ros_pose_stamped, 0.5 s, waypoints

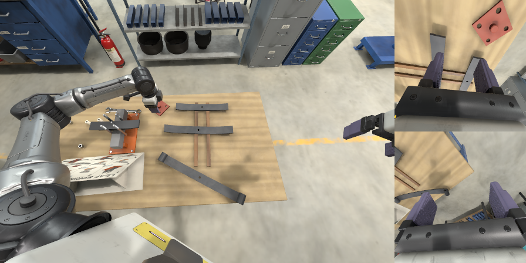R 530 -330 1237, 0 0 -100, 0 -100 0, 94. L 458 386 996, 0 0 -100, 88 48 0, 55. Base. Camera 211 26 1595, 33 17 -93, 46 -89 0
right_pose: {position: {x: 0.5300, y: -0.3302, z: 1.2369}, orientation: {x: 1.000, y: 0.000, z: 0.000, w: 0.000}}
right_gripper: {position: 0.0940}
left_pose: {position: {x: 0.4577, y: 0.3859, z: 0.9962}, orientation: {x: 0.511, y: 0.860, z: -0.002, w: 0.000}}
left_gripper: {position: 0.0549}
base: {forward: 0.0000, left: 0.0000, turn_left: 0.000}

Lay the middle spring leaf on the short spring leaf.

right_pose: {position: {x: 0.5299, y: -0.3303, z: 1.2369}, orientation: {x: 1.000, y: 0.000, z: 0.000, w: 0.000}}
left_pose: {position: {x: 0.5910, y: 0.2621, z: 0.9361}, orientation: {x: 0.518, y: 0.855, z: 0.001, w: 0.001}}
